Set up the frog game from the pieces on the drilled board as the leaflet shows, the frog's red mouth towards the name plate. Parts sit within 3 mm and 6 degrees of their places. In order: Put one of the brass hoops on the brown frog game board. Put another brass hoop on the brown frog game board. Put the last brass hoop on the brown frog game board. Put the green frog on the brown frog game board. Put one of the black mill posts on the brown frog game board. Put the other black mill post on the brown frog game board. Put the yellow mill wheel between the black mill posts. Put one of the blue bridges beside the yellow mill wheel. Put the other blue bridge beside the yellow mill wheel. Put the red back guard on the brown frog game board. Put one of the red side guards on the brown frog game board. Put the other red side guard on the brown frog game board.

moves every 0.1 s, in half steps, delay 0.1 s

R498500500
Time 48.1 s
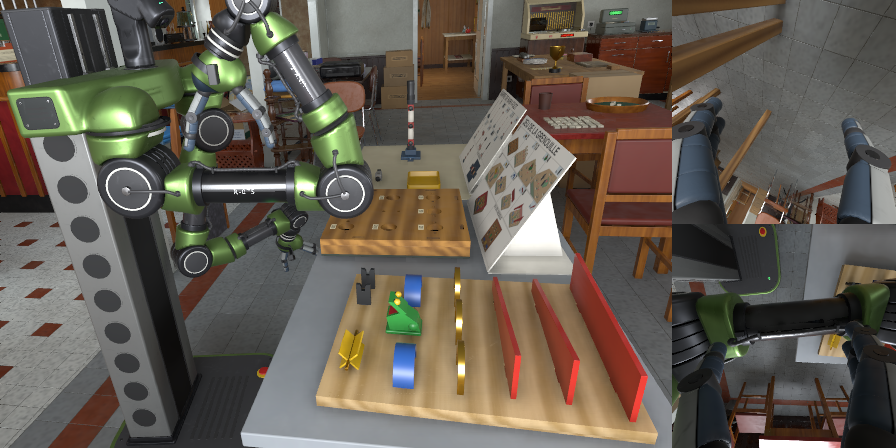C524 R449547452500600500600500499126t500425646i512574647m488574647e499571450 L458699614534588534406533507126t500575645i512426647m488426647e383653548

R498496500 L498496500
R498490500e500492500 L498490500e500492500
R498480500e500482500 L498480500e500480500
R498470498e500472500 L500470500e500468500
R498460498e500462500 L500460500e500458500
R498450498e500450500 L500448500e500452500
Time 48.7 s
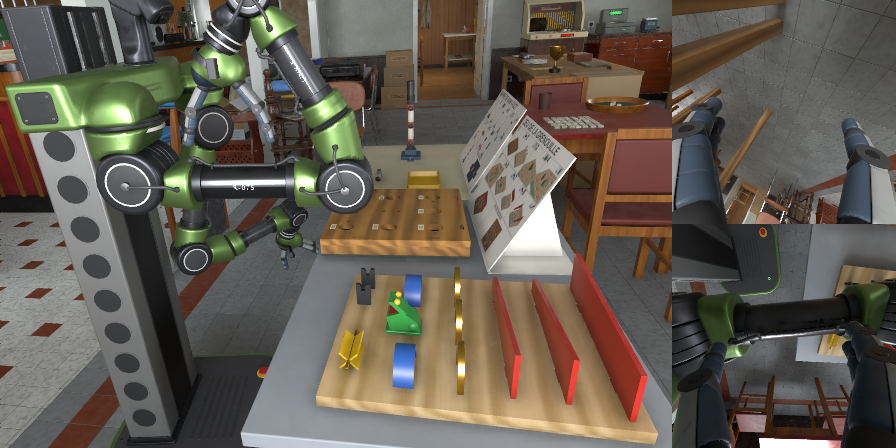C524 R449545452500600500600500499126t500425646i512574647m488574647e499568450 L458696614534588534406533508126t500575645i512426647m488426647e383650548

R498440500e500440500 L498438500e500448500
R498436500e500438500 L498436500e500448502
R498438500e500440500 L498440500e500448502
R498444500e500446500 L500444500e500448502
R496446501e500448500 L500446500e500448500
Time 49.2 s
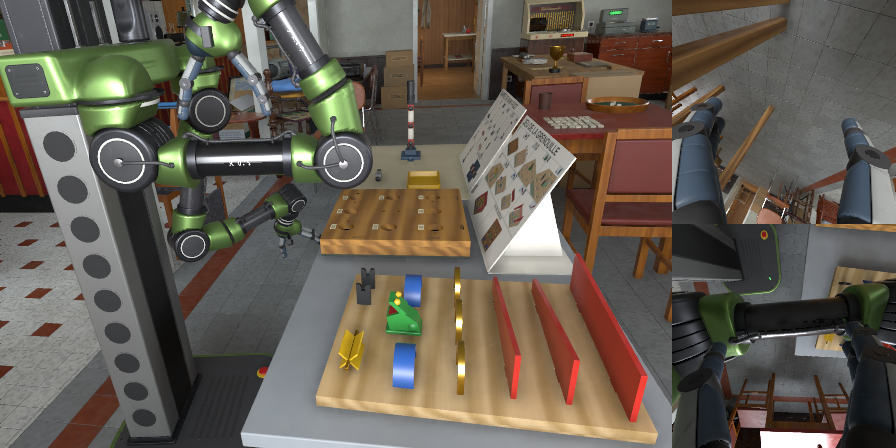C524 R449532452500600500600500499126t500425646i512574647m488574647e499556450 L458683614534588534406533508126t500575645i512426647m488426647e383639548

R496448501e500448500 L500446500e500448500
R496446501e500448500 L498446498e500448500
R498448498e500450500 L498448498e500448500
R498448498e500450500 L498448500e500448500
R498450498e500452500 L500450500e500448500
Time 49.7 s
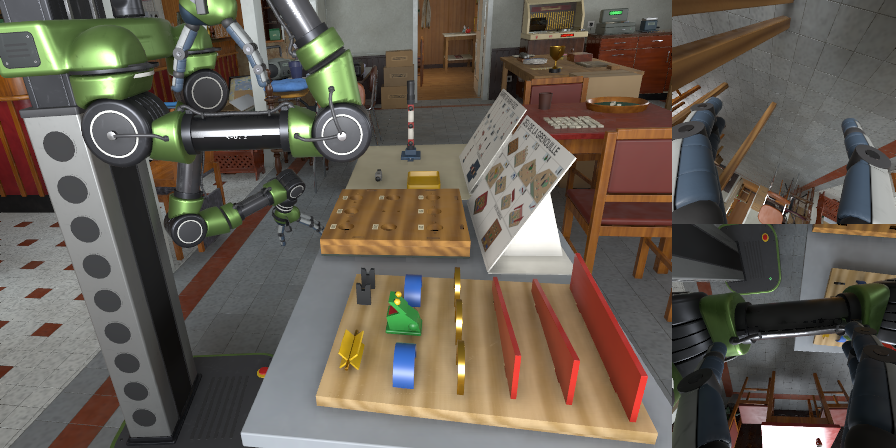C524 R449520452500600500600500499126t500425646i512574647m488574647e499544450 L458672614534588534406533508126t500575645i512426647m488426647e383628548

R498448500e500450500 L500448500e500448500
R498446500e500448500 L498446500e500448500
R498446500e500448500 L498446500e500448500
R498446500e500448500 L498446500e500448500
R498448500e500450500 L498448500e500448500
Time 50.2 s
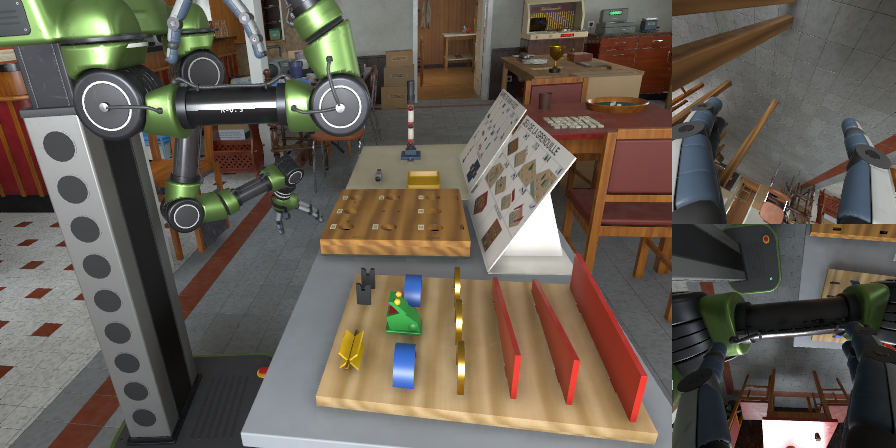C524 R449509452500600500600500499126t500425646i512574647m488574647e499533450 L458660614534588534406533508126t500575645i512426647m488426647e383616548

R498448500e500450500 L498448500e500448500
R498448500e500450500 L498448500e500448500
R496446499e500448500 L500446500e500448502
R496446499e500448500 L500446500e500448502
R496448499e500450500 L500448500e500448502
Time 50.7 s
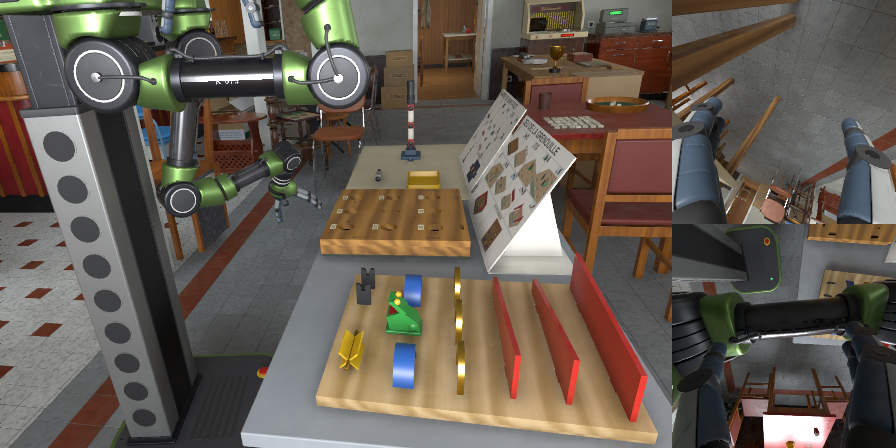C524 R449497452500600500600500499126t500425646i512574647m488574647e499521450 L458649614534588534406533508126t500575645i512426647m488426647e383605548

R498450500e500452500 L498450498e500448500
R498450500e500452500 L498450498e500448500
R498450500e500452500 L498450500e500448500
R498456500e500458500 L498454500e500448500
R498464500e498466500 L498464500e500454500
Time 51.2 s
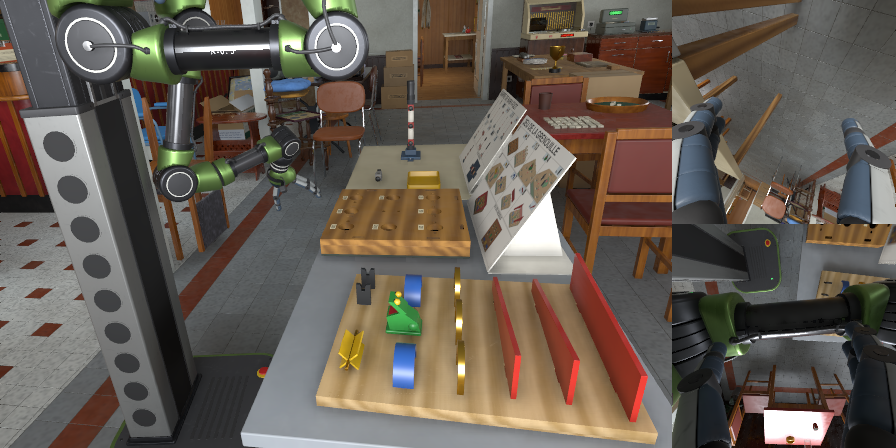C524 R449486452500600500600500499126t500425646i512574647m488574647e499510450 L458638614534588534406533508126t500575645i512426647m488426647e383593548

R498476500 L498476500e500468500
hold
L498494500
hold
R496496499
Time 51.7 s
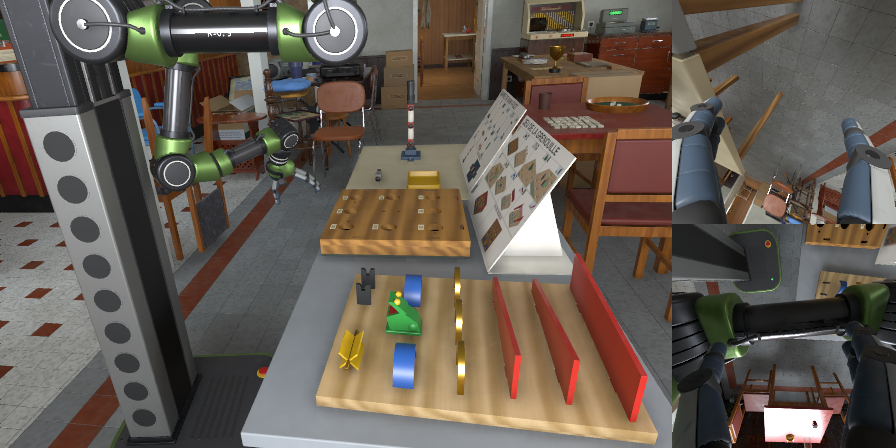C524 R449482452500600500600500499126t500425646i512574647m488574647e499505450 L458633614534588534406533508126t500575645i512426647m488426647e383587548

hold
hold
R502502491497492505500t500503500i500497500m500497500 L498512498498500502500t500497500i500504500m500504500
R508506482494482511500t500511500i500489500m500489500 L496524499496500503500t500488500i500512500m500512500
R518512470488468521500t500512500i500489500m500489500 L492538500493498506500t500488500i500512500m500512500
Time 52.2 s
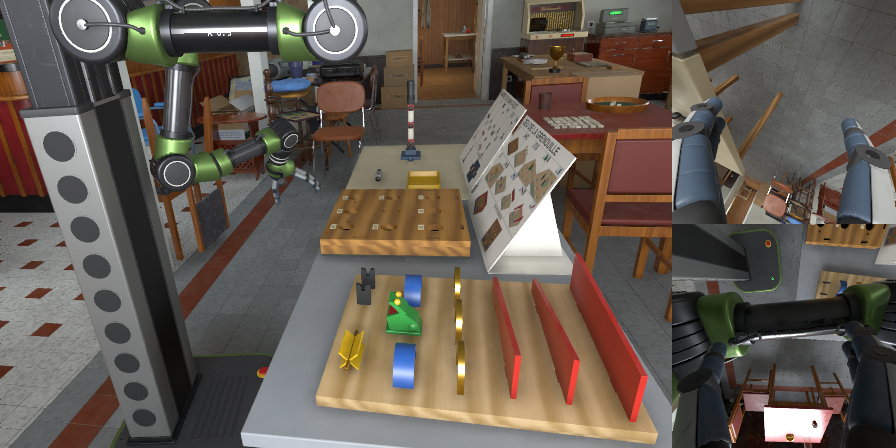C524 R449481451499600500600501500126t500426646i512573647m488573647e499505450 L458633614533588534406533507126t500574646i512427647m488427647e383587548

R524516460485458528500t500511499i500490499m500490499 L490546500491498506500t500489500i500511500m500511500
R533520454484450530500t500511499i500490499m500490499 L487558499489498508500t500489500i500511500m500511500
R539522451484446532500t500511500i500489500m500489500 L487568499490498510500t500489500i500511500m500511500
R547524451484444532500t500512500i500488500m500488500 L485574495488498511500t500489500i500511500m500511500
R553526452487442533500t500512500i500487500m500487500 L480578494486496513500t500489500i500511500m500511500
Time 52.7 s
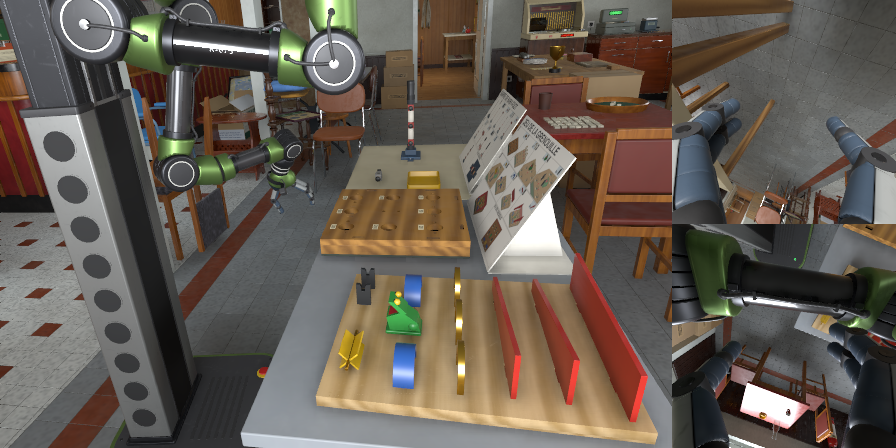C524 R455485442482598487593521529093t500445645i512555646m488555646e497519455 L456644613528592528404528504092t500555646i512446647m488446647e385587548

R560530455488440533500t500512500i500488500m500488500 L476580493486496511500t500489500i500511500m500511500
R565536458490440533500t500512500i500488500m500488500 L476582491486496511500t500489500i500511500m500511500
R570540463494440532500t500512500i500488500m500488500 L473582487486496511500t500489500i500512500m500512500
R573546466496438531500t500512500i500488500m500488500 L470580486484496512500t500488500i500512500m500512500
R576550472498438531500t500512500i500488500m500488500 L470578484484496512500t500497499i500502499m500502499
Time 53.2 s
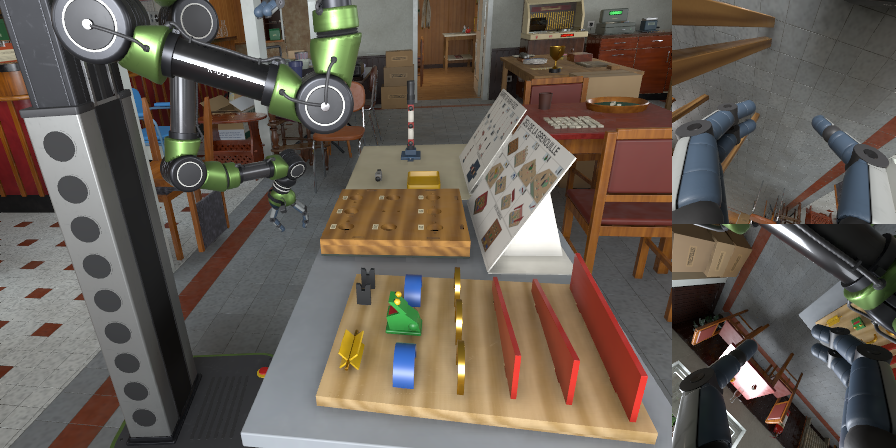C524 R469492432467589468564545562056t500463646i512536647m488536647e490536460 L451663612519596519402520499059t500539646i512463647m488463647e390589550

R579556475500438531500t500512500i500488500m500488500 L470576484484494510500t500489497i500509498m500509498
R579562479502438530500t500502500i500499500m500499500 L467576480484494510500t500498500i500502500m500502500
R580570483505438532500t500507498i500495499m500495499 L465576479484494510500t500490498i500508499m500508499
R579576488507438531500t500504500i500496500m500496500 L464574475484494510500t500500501i500501501m500501501
R580582492508440531500 L464574473484494510500t500495499i500504499m500504499
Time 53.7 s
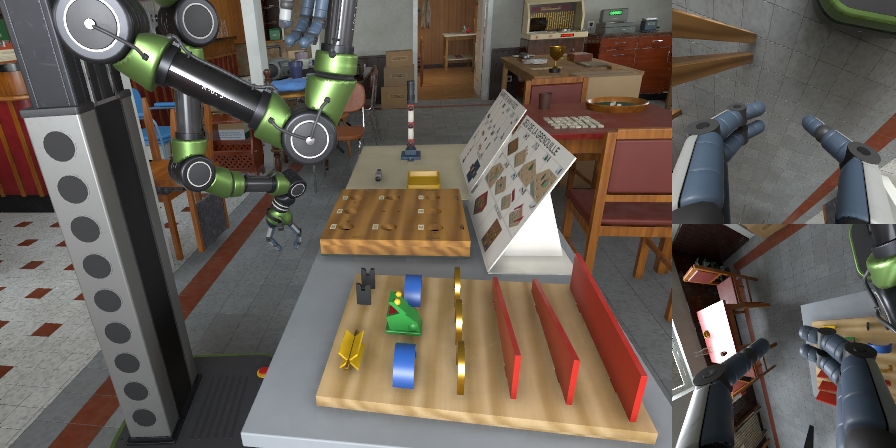C524 R486505427464581453517555582032t500476645i512525646m488525646e482551463 L444680607511599507401512493039t500528645i512472646m488472646e395590553

R577588496510440531500i500496501m500496501 L463572471485492507500t500503502i500498501m500498501
R576596501512440530500t500508497i500494498m500494498 L461570469483492508500t500503501
R570602504514440530500t500501500i500498500m500498500 L461568467483490506500
R569606508516440529500 L460568465482490504500
R566612511518440529500 L461568461484490503500
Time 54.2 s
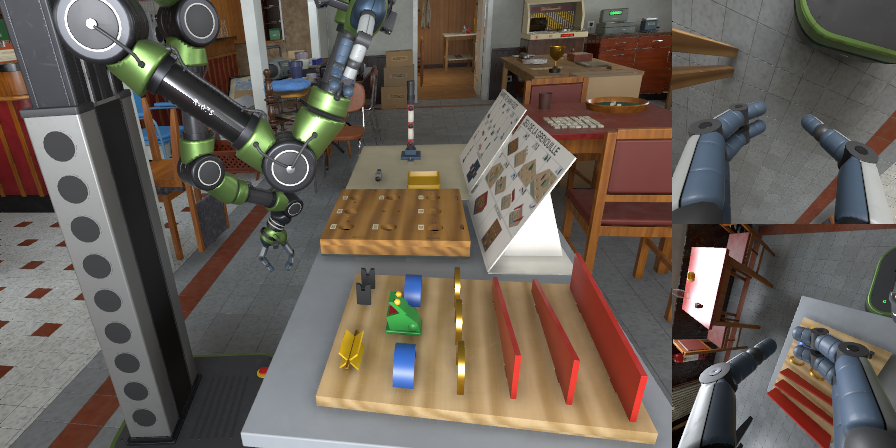C524 R504524426468576444466546582016t500484644i512517646m488517646e471563464 L436696601505600495401504487039t500528646i512472647m488472647e400591556

R562616514520440528500 L461566461486488501500
R557624517522440528500 L463566459487486499500
R553628520524440526500 L465568460489484494500
R550634522525440523500 L469572461495484487500
R548638527528438519500 L472572463500484482500
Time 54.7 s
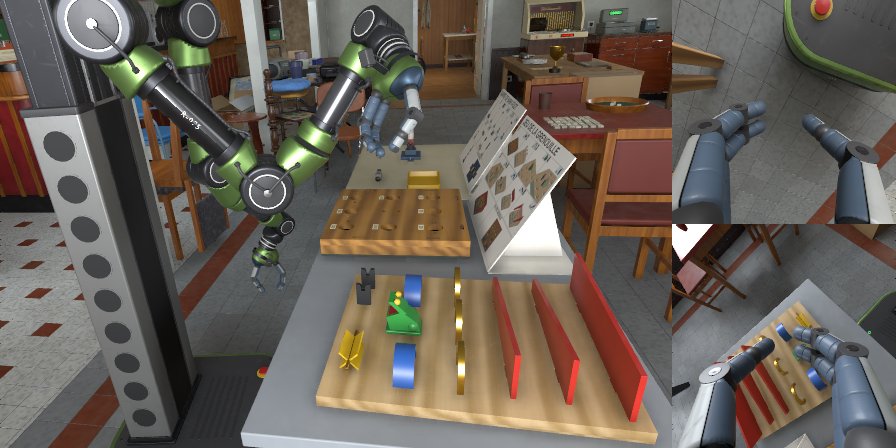C524 R518551429475578443425522562020t500481645i512518647m488518647e459573462 L428712592506599485403503477040t500529646i512472647m488472647e405591561

R545642531531440514500 L469564459506488480500
R542646534533440510500 L466550456507492484500
R536642537534446505500 L468534454506496489500
R531634539533450501500 L471522457
R523610534530462498500 L479514466
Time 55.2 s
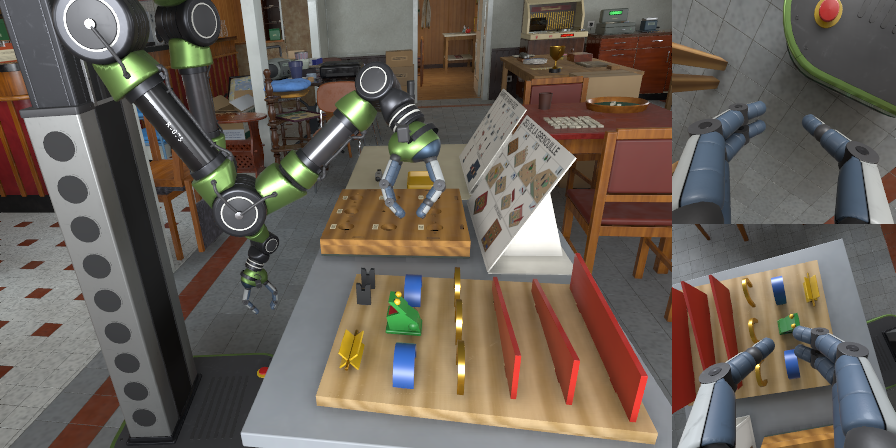C524 R528582436489587453403502526020t500481645i512518647m488518647e446582458 L422725583520597488406515469040t500529646i512472647m488472647e406591562

R516582527523472495500 L482510473
R510546516515484495500 L489506486
hold
L498500498500498498500
R498498500
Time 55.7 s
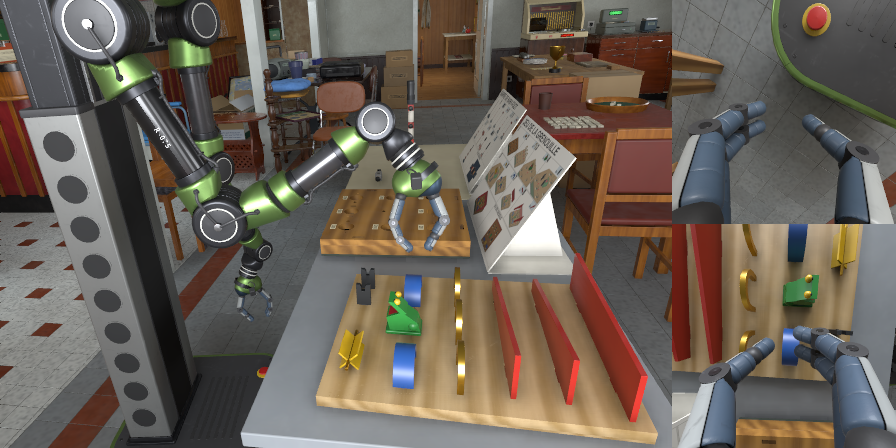C524 R532599442498594465400500506020t500481645i512518647m488518647e438585456 L418727578521597488406516469040t500529646i512472647m488472647e405591560

hold
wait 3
R498498498
R498496498
hold
hold
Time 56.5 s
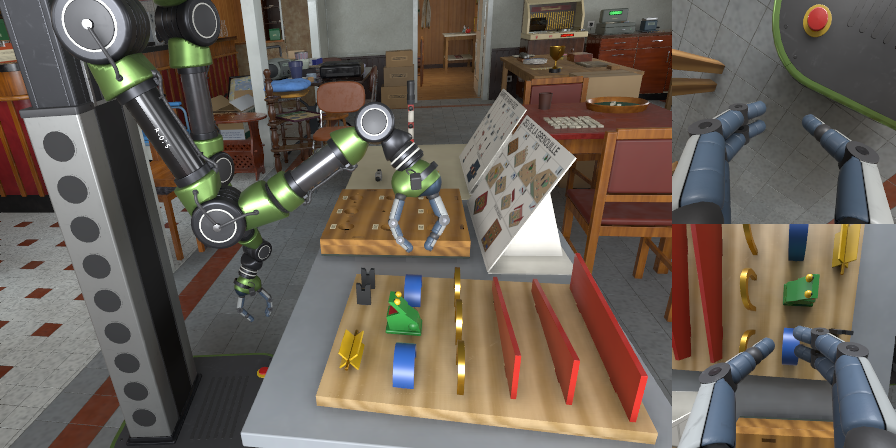C524 R532599442498594466400501506020t500481645i512518647m488518647e438585455 L418727577522597488407517468040t500529646i512472647m488472647e405591560

hold
B501501500
B505506496
B514517488
B525529480
B534538474
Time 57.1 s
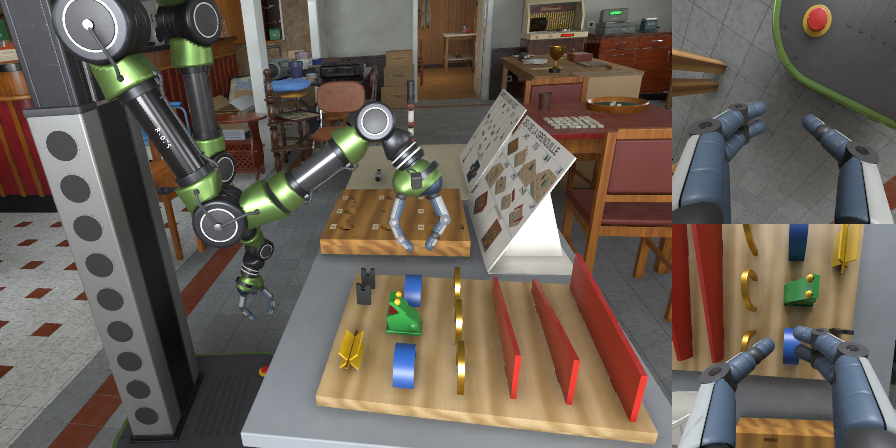C524 R532599442498594466400501508020t500481645i512518647m488518647e440585458 L421727579522597489406517469040t500529646i512472647m488472647e408591563

L503504505 B538543471
B539544470
B537541472
B531534476
B521524483
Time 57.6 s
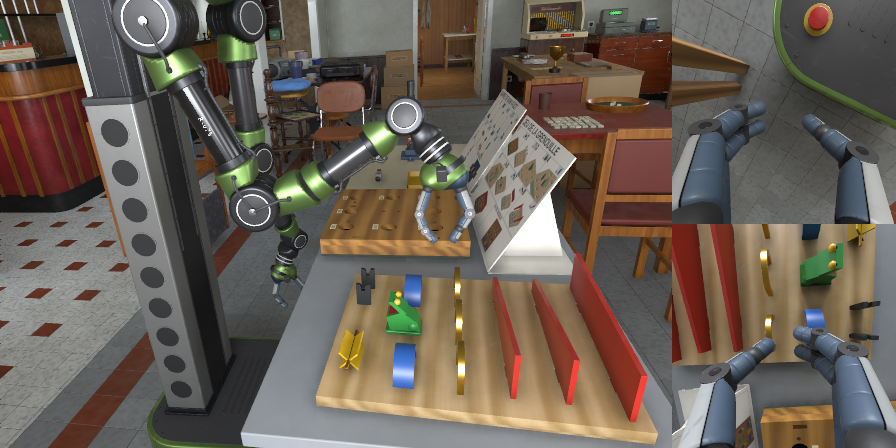C524 R546599449494594466402501518020t500481645i512518647m488518647e454585473 L449727597520597486404517479040t500529646i512472647m488472647e433591581

B511513491
hold
hold
hold
hold
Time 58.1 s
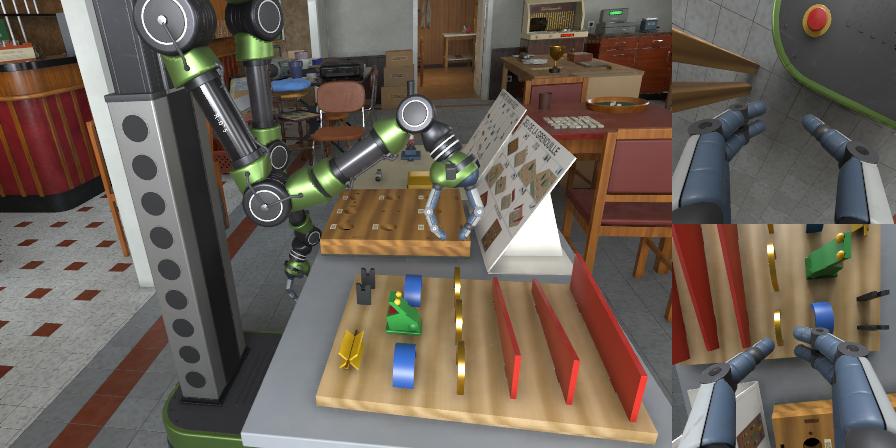C524 R549599450494594466402501521020t500481645i512518647m488518647e458585477 L457727601520597485403517482040t500529646i512472647m488472647e441591585

hold
hold
hold
hold
hold
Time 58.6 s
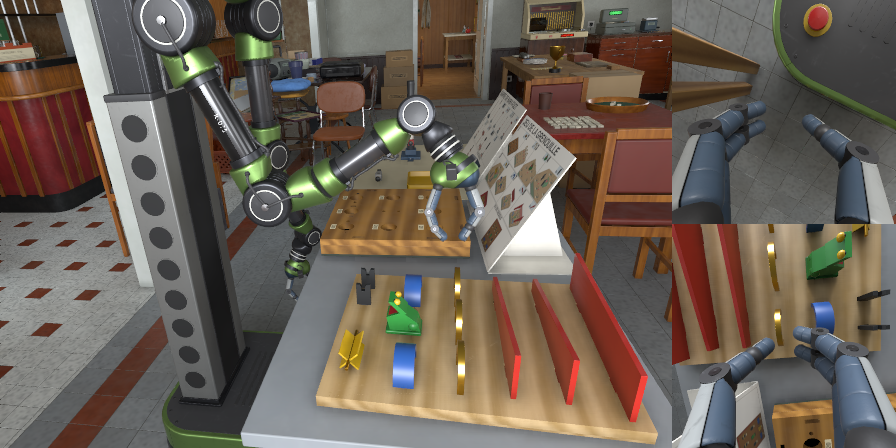C524 R550599450493594466402501521020t500481645i512518647m488518647e459585477 L457727601520597485403517482040t500529646i512472647m488472647e442591586

hold
hold
R510504498
R518512496
R518518496501500502500
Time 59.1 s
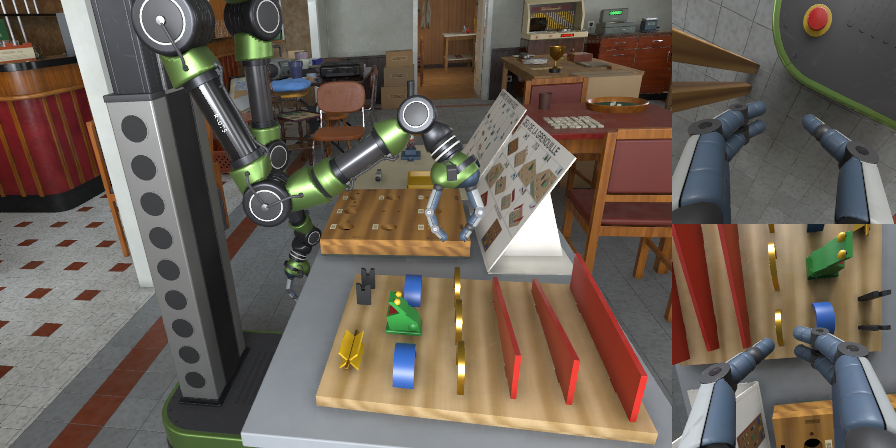C524 R550599450493594466402501521020t500481645i512518647m488518647e459585477 L457727601520597485403517482040t500529646i512472647m488472647e442591586

R508522497
R502522499
R498522501
R498518501
R498518501
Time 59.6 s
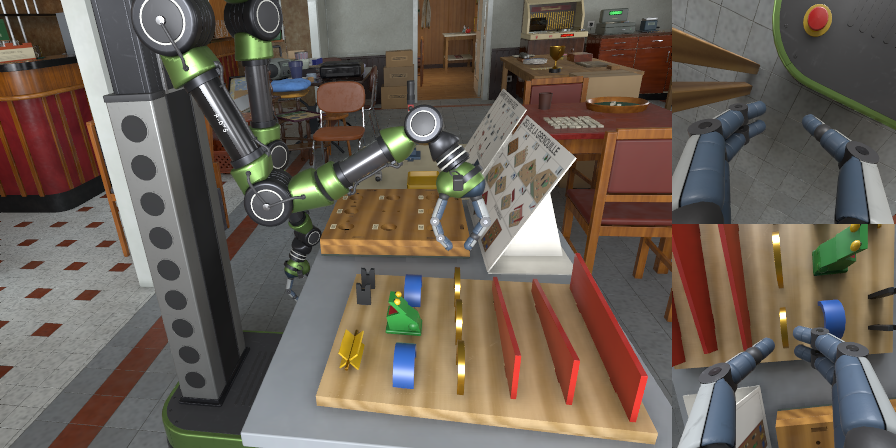C524 R552604450492594467402500521020t500481645i512518647m488518647e460585477 L457727601520597485403517482040t500529646i512472647m488472647e442591586

hold
hold
hold
hold
R497522497
R497544492499500498500t500504500i500495500m500495500
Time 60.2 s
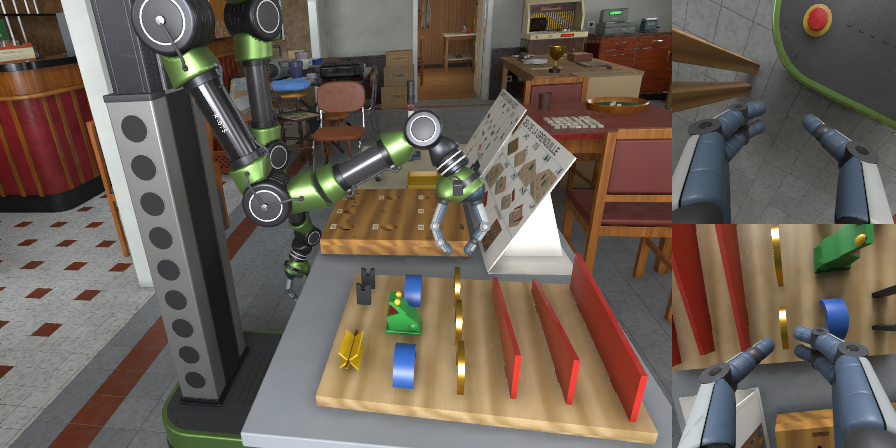C524 R552606450493594467402500521020t500481645i512518647m488518647e459585477 L457727601520597485403517482040t500529646i512472647m488472647e442591586

R497560492t500505500
R498558494t500505500i500495500m500495500
R497538497t500505500i500494500m500494500
Rt500505500i500495500m500495500
R498504501t500505500i500494500m500494500
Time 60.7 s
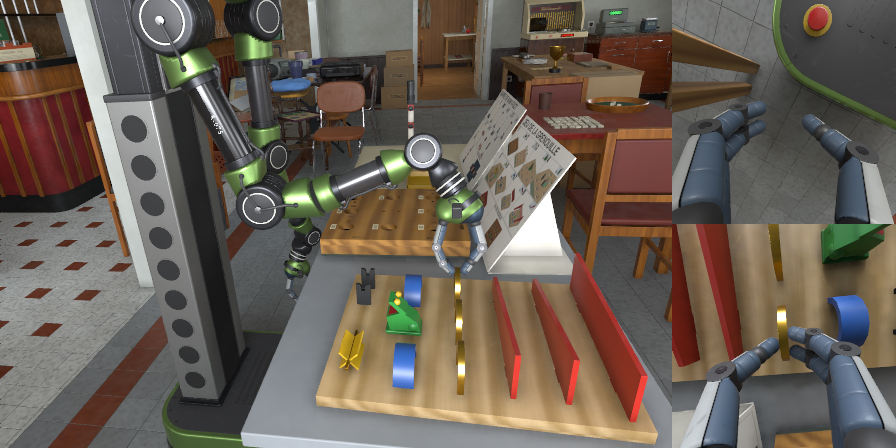C524 R552617449493594466402500521008t500487646i512512647m488512647e456586477 L457727601520597485403517482040t500529646i512472647m488472647e442591586

Rt500504498i500497498m500496498
Rt500511495i500491496m500491496
Rt500517491i500486493m500486493
Rt500518490i500485493m500485493
Rt500518491i500485493m500485493
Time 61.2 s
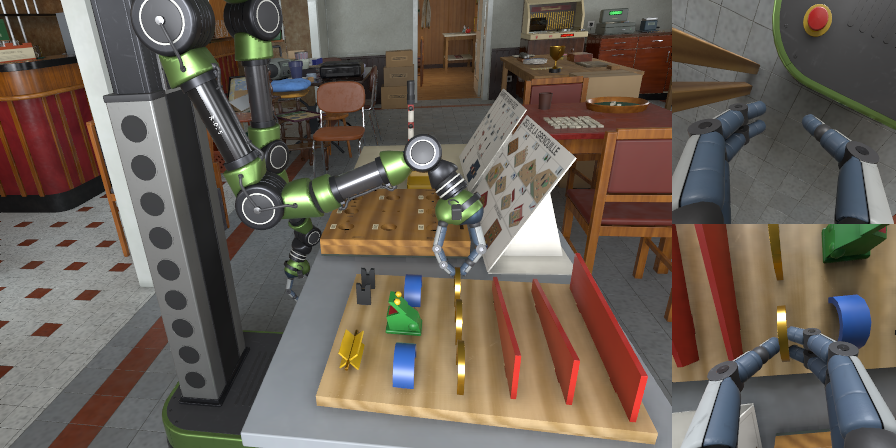C524 R552617449493594466402500521005t500489645i512510647m488511647e455586477 L457727601520597485403517482040t500529646i512472647m488472647e442591586

hold
hold
R498482501
R499462503
R502440516
R503430537500500500500
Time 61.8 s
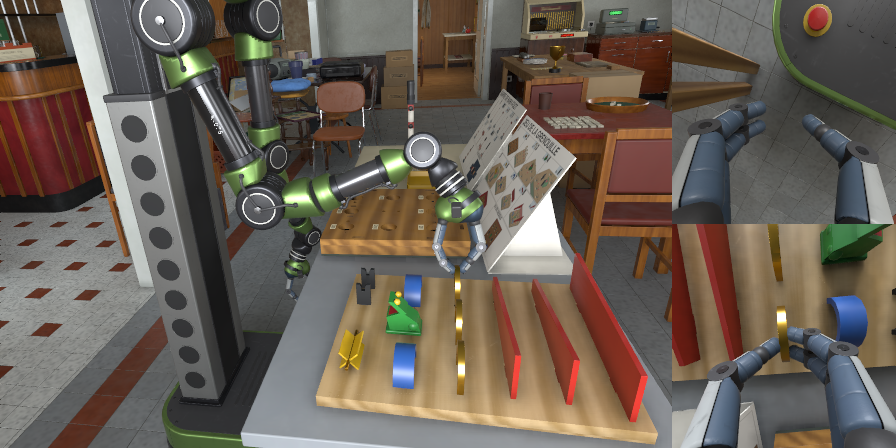C524 R552615449493594466402500521004t500489645i512510646m488510647e456586477 L457727601520597485403517482040t500529646i512472647m488472647e442591586

R505440573
R508458602501500502500
R509476622
R511482628501498502500
R512484630501498502500
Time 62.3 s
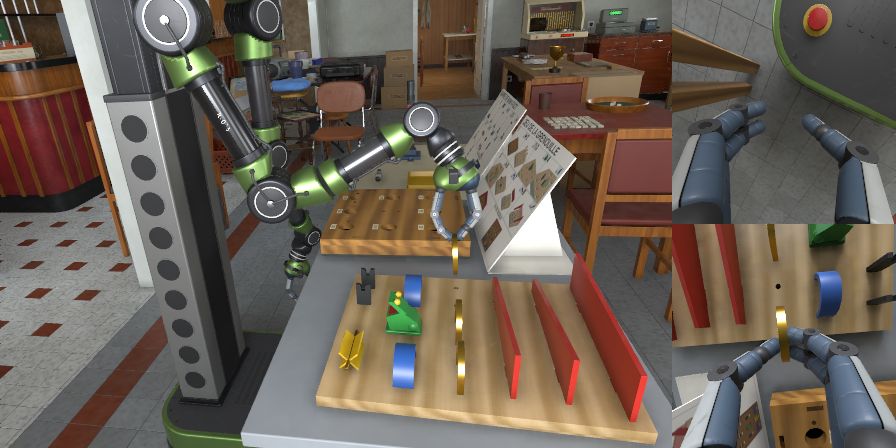C524 R554604465493594466402500521004t500489645i512510646m488510647e460584482 L457727601520597485403517482040t500529646i512472647m488472647e442591586

R510484631
R510484631501500502500
R509486629501500502500
R511484628
R511484628501498502500
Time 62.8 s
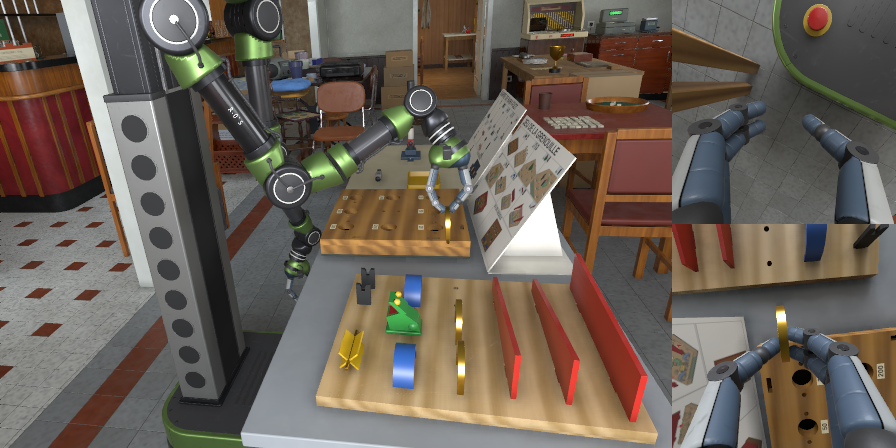C524 R556601493492594466402499520004t500489645i512510646m488510647e467581492 L457727601520597485403517482040t500529646i512472647m488472647e442591586

R512484630501498502500
R509484629
R509484629503500501500
R509484629503500501500
R509484629
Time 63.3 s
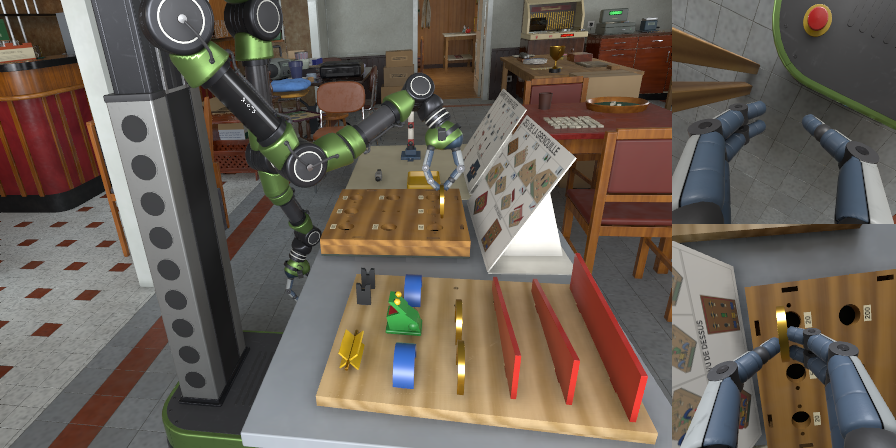C524 R559598522491594466402497519004t500489645i512510646m488510647e474573505 L457727601520597485403517482040t500529646i512472647m488472647e442591586

R511484628501498502500
R511484628
R510484626
R509490624503500501500
R508500614
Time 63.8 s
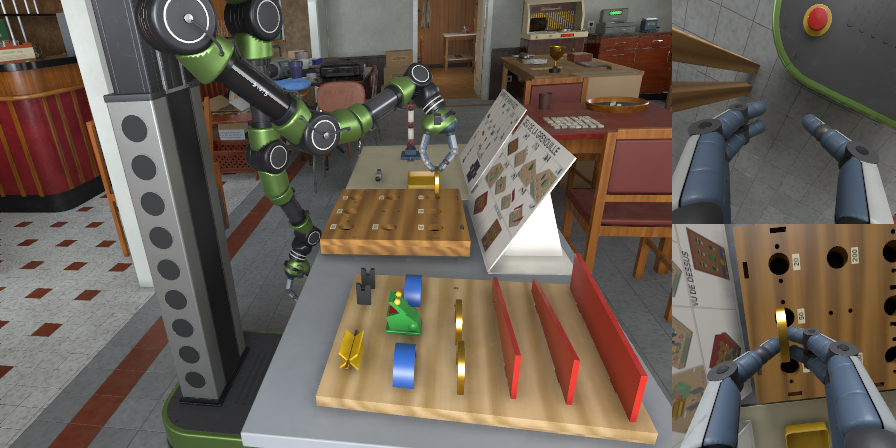C524 R561596551490593466402496518004t500489645i512510646m488510647e482560522 L457727601520597485403517482040t500529646i512472647m488472647e442591586

R505520583
R501536549
R498540518
R497532503502498499500
R499524498
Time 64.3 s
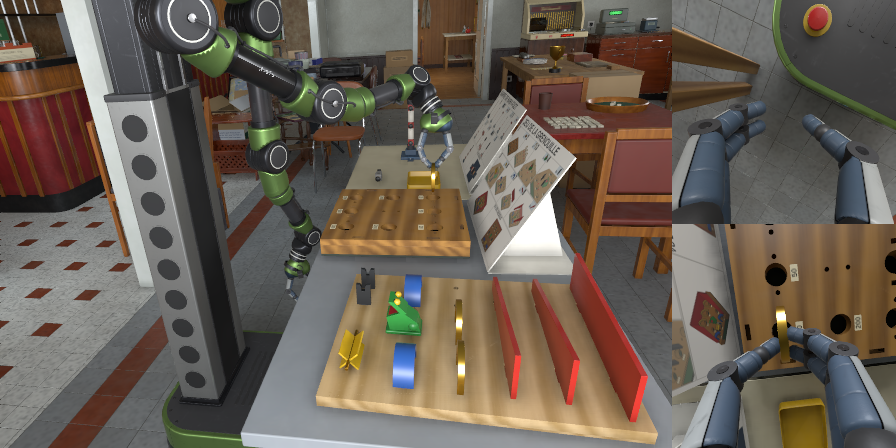C524 R562600568489594467402495519004t500489645i512510646m488510647e486546532 L457727601520597485403517482040t500529646i512472647m488472647e442591586

R499522498
R499514498
hold
hold
hold
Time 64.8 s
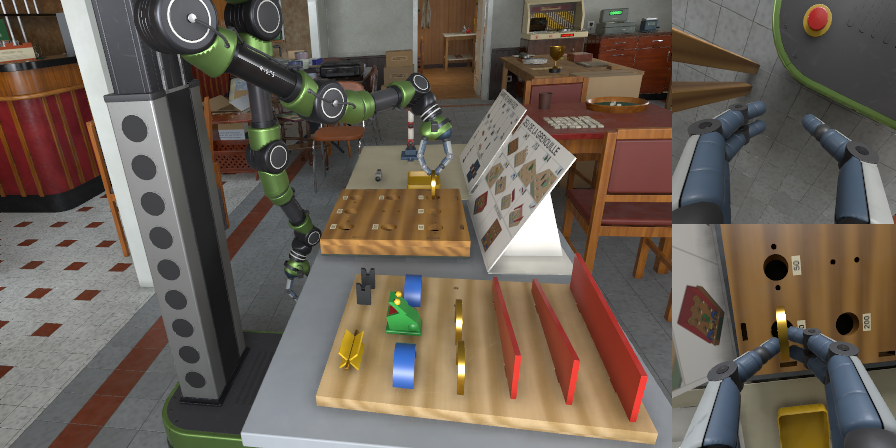C524 R563605568489594467402495518004t500489645i512510646m488510647e486546532 L457727601520597485403517482040t500529646i512472647m488472647e442591586

hold
hold
hold
R497496497
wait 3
Rt500516493i500484493m500484493
R497502497
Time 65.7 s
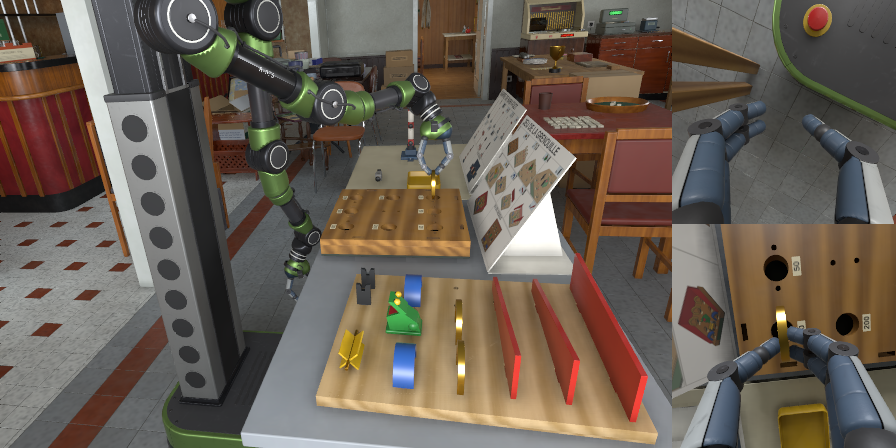C524 R563605568489594467402495518004t500489645i512510646m488510647e486547532 L457727601520597485403517482040t500529646i512472647m488472647e442591586

R497506497498502501500
R497510497
R497510499
R497508499
R499508498
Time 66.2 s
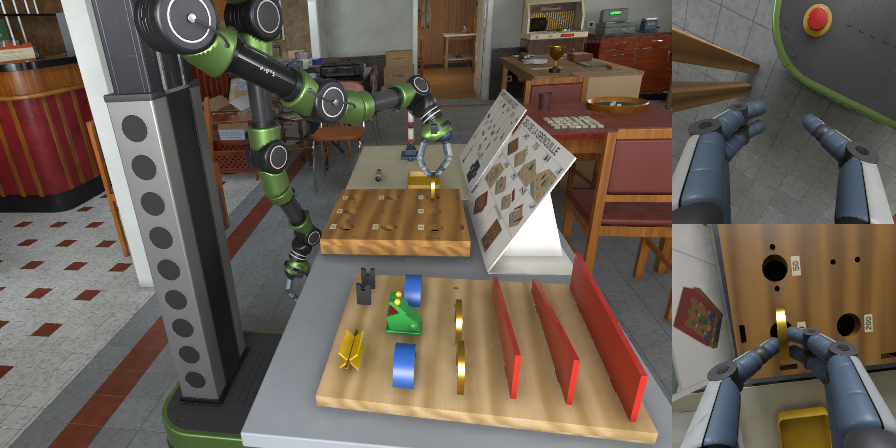C524 R562607567488593466402494519004t500489645i512510646m488510647e487545532 L457727601520597485403517482040t500529646i512472647m488472647e442591586

R497510499
R497498499
hold
hold
hold
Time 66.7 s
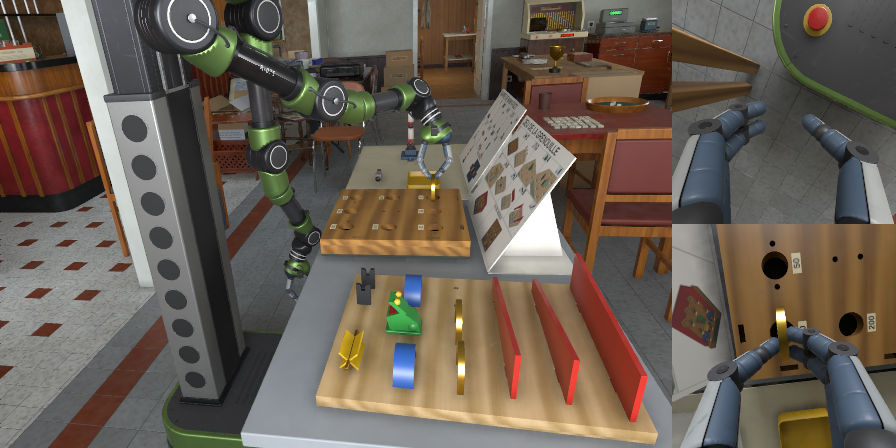C524 R563607568488593466402495518004t500489645i512510646m488510647e487545533 L457727601520597485403517482040t500529646i512472647m488472647e442591586

R497496497
hold
hold
R497494499
R497492499
R499488498
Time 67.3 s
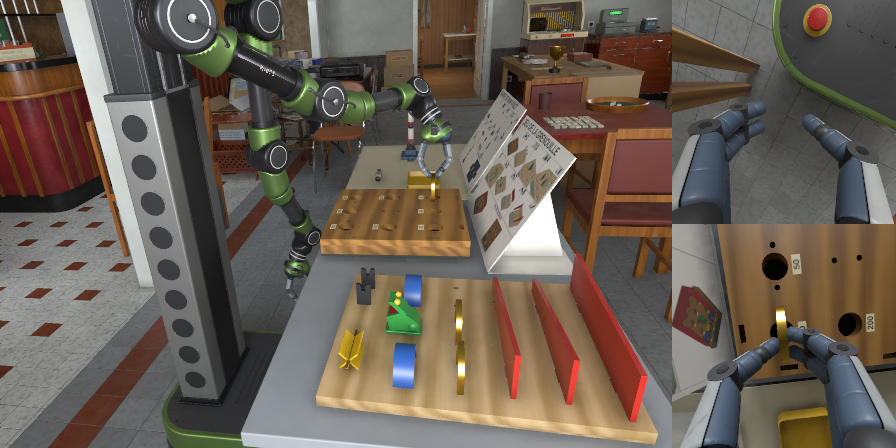C524 R562607567488593466402495518004t500489645i512510646m488510647e487545533 L457727601520597485403517482040t500529646i512472647m488472647e442591586

R500490496
R502494495502498499500
R500502496
R499508498
R497510499
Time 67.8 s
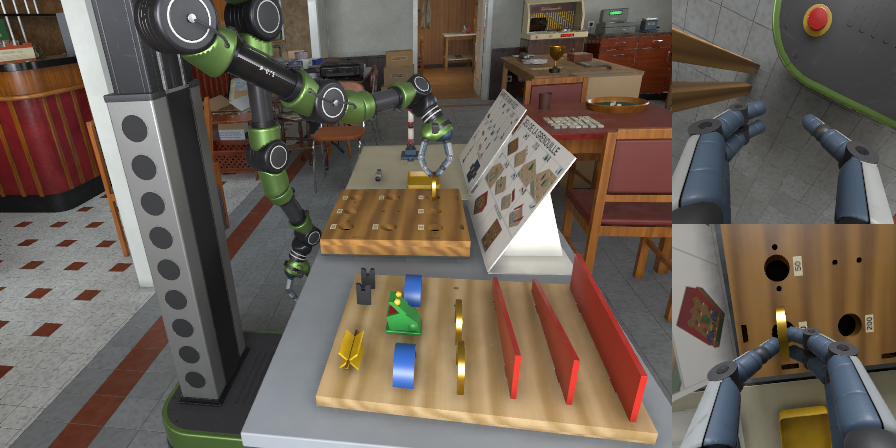C524 R563606567489594467402495518004t500489645i512510646m488510647e487546532 L457727601520597485403517482040t500529646i512472647m488472647e442591586

R497510499
R497512497
R497512497
R499512498
R499508498
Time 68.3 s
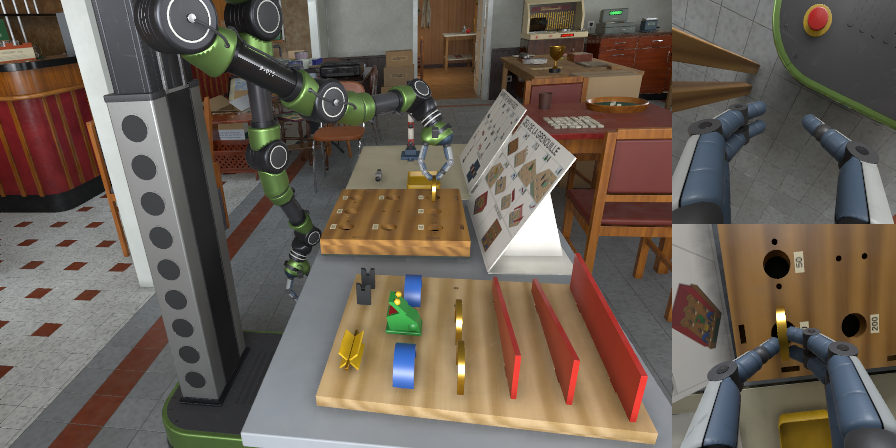C524 R563609567489594467402494518004t500489645i512510646m488510647e487545532 L457727601520597485403517482040t500529646i512472647m488472647e442591586

R497504499
hold
hold
hold
Rt500510496i500491496m500490496
R497498497t500502499i500498499m500498499
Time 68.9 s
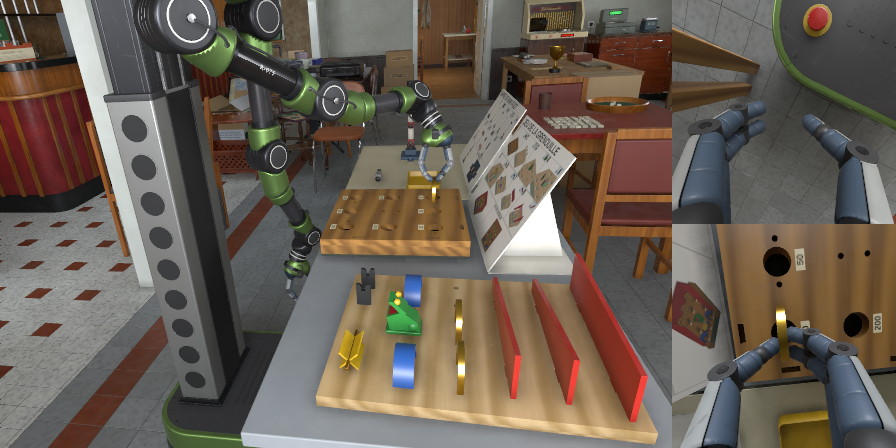C524 R563610567489594467402495517004t500489645i512510646m488510647e487545532 L457727601520597485403517482040t500529646i512472647m488472647e442591586

Rt500499500i500501500m500501500
Rt500498500i500502500m500502500
Rt500497500i500503500m500503500
Rt500494500i500506500m500507500
Rt500494500i500506500m500506500
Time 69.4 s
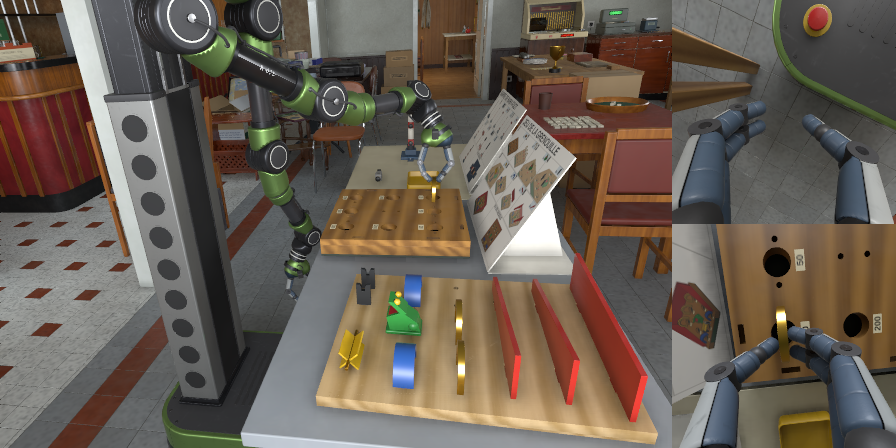C524 R563610567489594467402495518011t500485645i512513647m488514647e487545532 L457727601520597485403517482040t500529646i512472647m488472647e442591586

Rt500496500
R499480496i500502500
R497454492
R495434470497500499500
R489432436
